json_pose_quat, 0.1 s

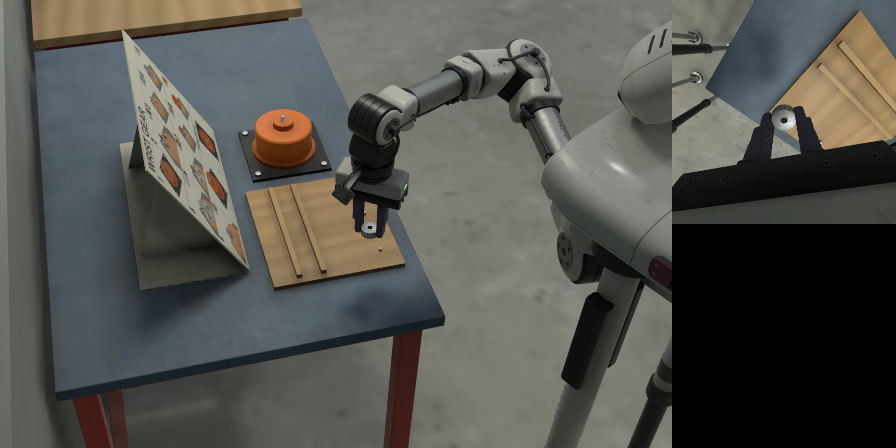R 538 214 121, -1 -1 -100, 87 50 -1, 27. Base. Camera -318 1001 1208, 56 -47 -68, -63 -78 2
{"arm": {"position": [0.538, 0.214, 0.121], "rotation": [0.000, -0.502, -0.865, 0.005], "gripper": 0.027}, "base": [0.000, 0.000, 0.000]}

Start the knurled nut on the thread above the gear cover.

{"arm": {"position": [0.593, 0.200, 0.124], "rotation": [0.000, -0.420, -0.907, 0.005], "gripper": 0.019}}
